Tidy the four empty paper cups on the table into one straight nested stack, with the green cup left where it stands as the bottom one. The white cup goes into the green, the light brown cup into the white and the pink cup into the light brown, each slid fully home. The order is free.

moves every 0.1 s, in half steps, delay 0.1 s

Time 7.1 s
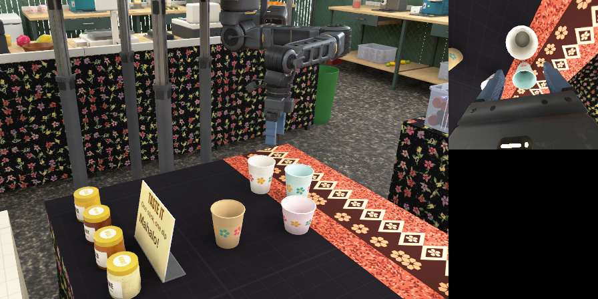C524 R537622539499600500539500592085e592560609

R471548517
R481532512
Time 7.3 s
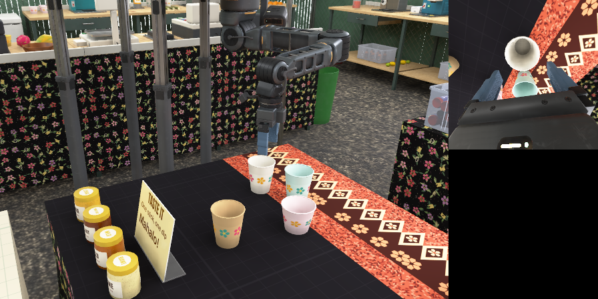C524 R533630541500600500539500592094e591564608

R488518507
R493506502
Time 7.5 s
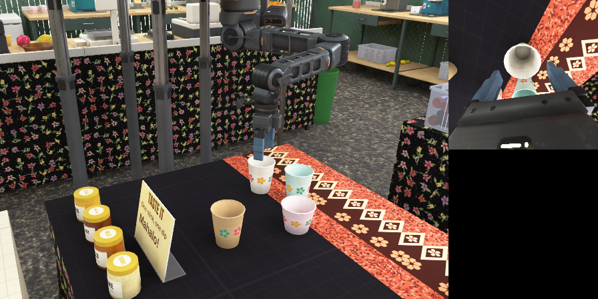C524 R530634542500600500539500592094e591567607

R498498501
hold
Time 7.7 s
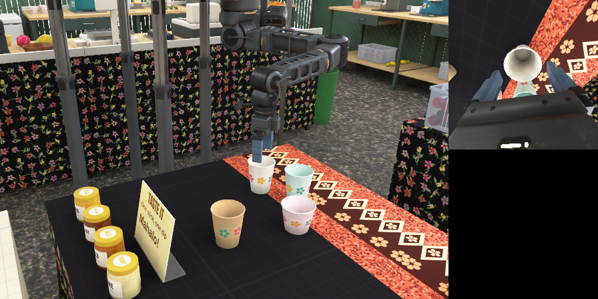C524 R530636542500600500539500592094e591567607

hold
R498508501
R495522503
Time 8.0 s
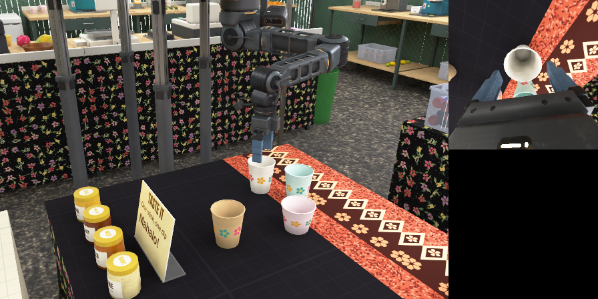C524 R530636542500600500539500592094e591567607

R495530503
R498530501
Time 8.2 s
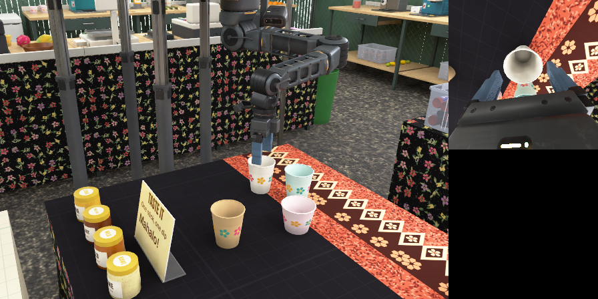C524 R529638542500600500539500592094e590569607

R498524500
R500516502498500500480
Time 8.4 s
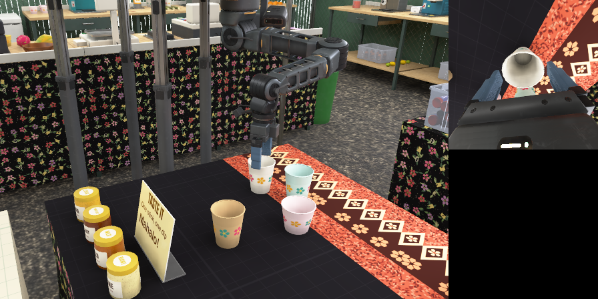C524 R529641543500600500539500592094e590571607

R500508502
R500502502
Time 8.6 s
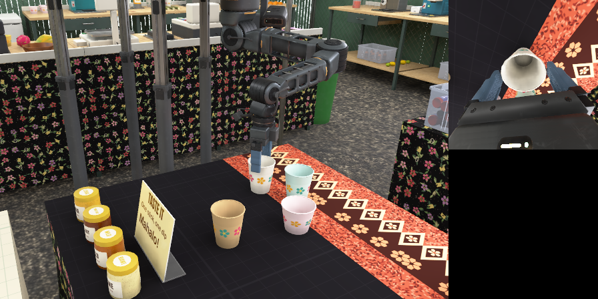C524 R529644542500600500539500592094e590572607

hold
hold
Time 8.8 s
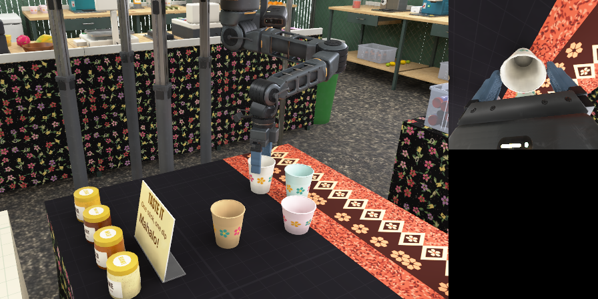C524 R529645542500600500539501592094e590572607

hold
R498498500
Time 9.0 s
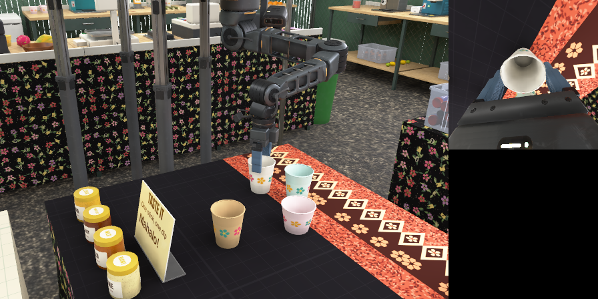C524 R529645542500600499539501592081e590572607

hold
hold
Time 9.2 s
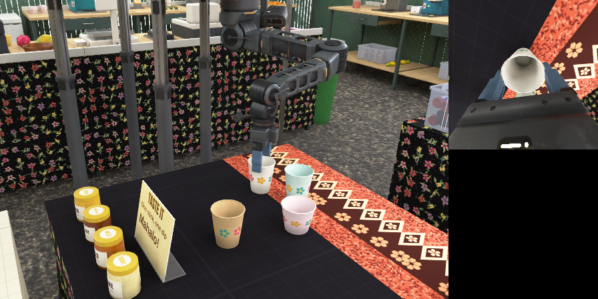C524 R529645542500600499539501592077e590572607

R500498502
hold
hold
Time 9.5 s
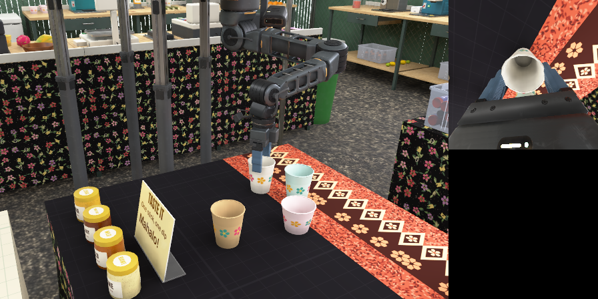C524 R529645542500600499539501592075e590572607

R498480501
R498458501500502500500
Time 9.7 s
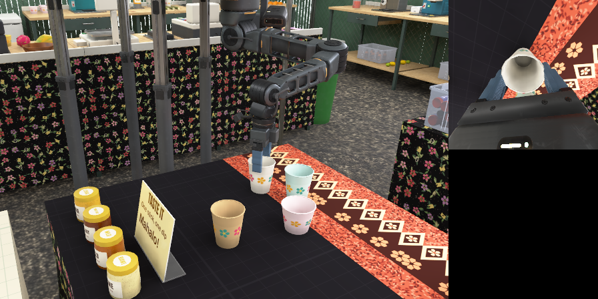C524 R529645542500600500539500592075e590572607

R502432499500504500500
R507412496500506500500
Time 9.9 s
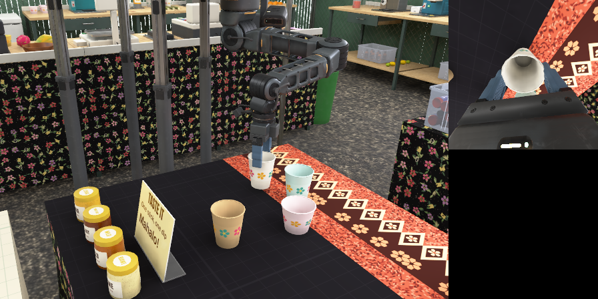C524 R529639542500600500540500592075e590570607

R517404492500508500500
R529408485500508500500e504458507
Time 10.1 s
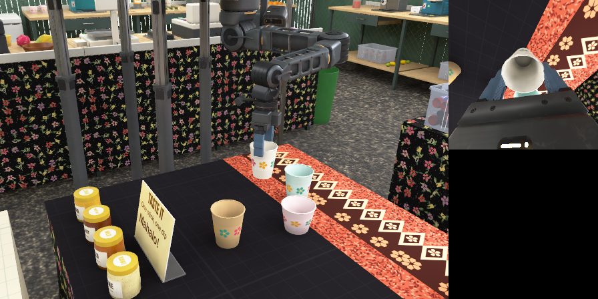C524 R531629541500600499542501591075e591564607

R546420474502508500500
R562434466500510500500
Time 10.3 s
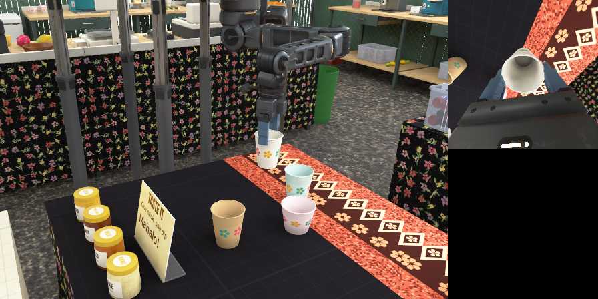C524 R535620539500600500545500589075e591560608

R572460461500510500500
R574484459500508500500
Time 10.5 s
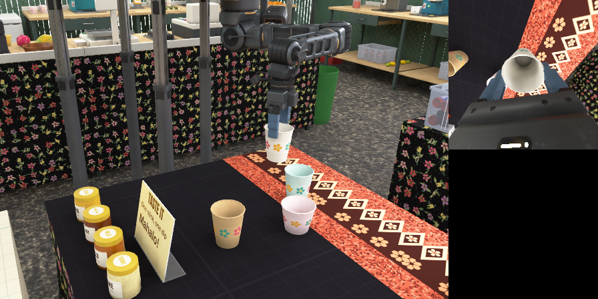C524 R542614535500600500548500588075e592556609

R560500468500508500500
R540508479499508498500
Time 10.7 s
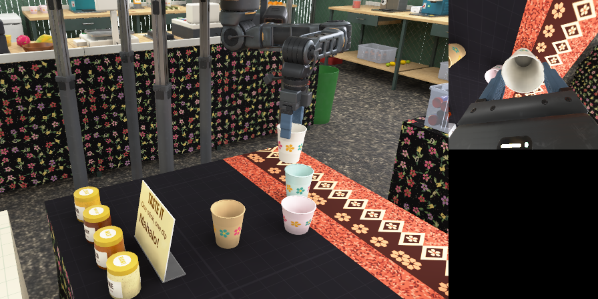C524 R550613531499600500551500586075e592556609

R524508487499506498500
R514504493498504500500
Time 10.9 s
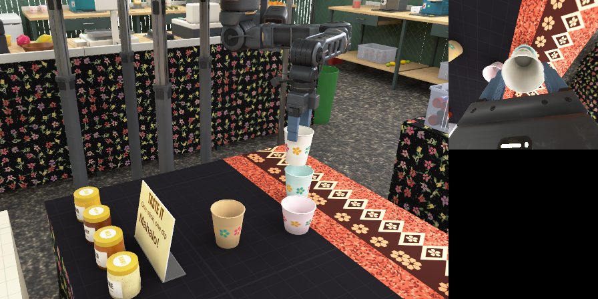C524 R554614529500600500553500585075e592556609

R505502497500502500500
R502500499
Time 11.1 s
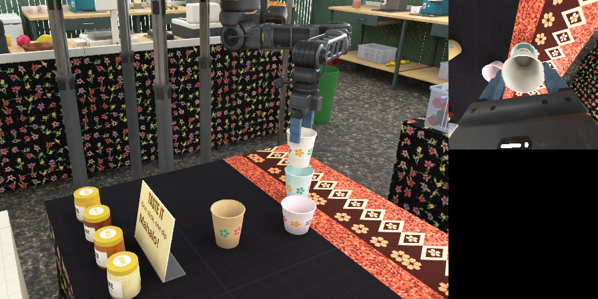C524 R556615528500600500554500584075e592557609

hold
hold
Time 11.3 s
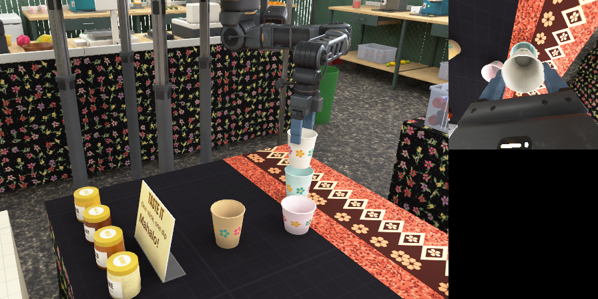C524 R556616528500600500555500584075e592557609

hold
R500512502
R501530502
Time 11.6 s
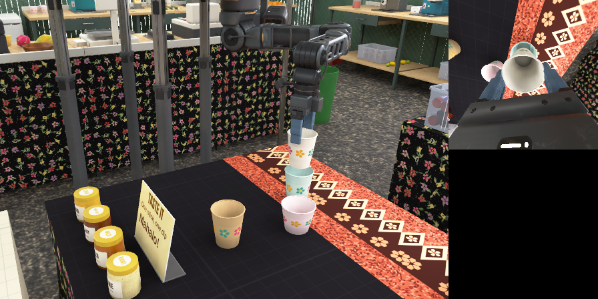C524 R556616528500600500554500584075e592557609

R501546502
R502554500
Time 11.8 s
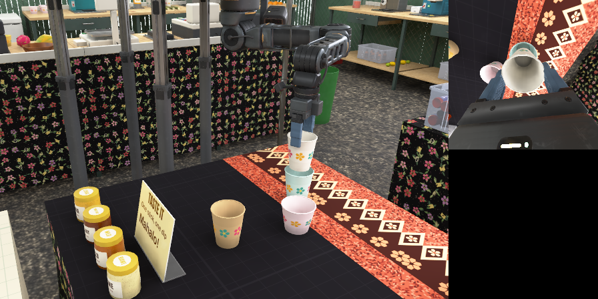C524 R556618528500600500554500584075e592559609

R500556500
R500548502
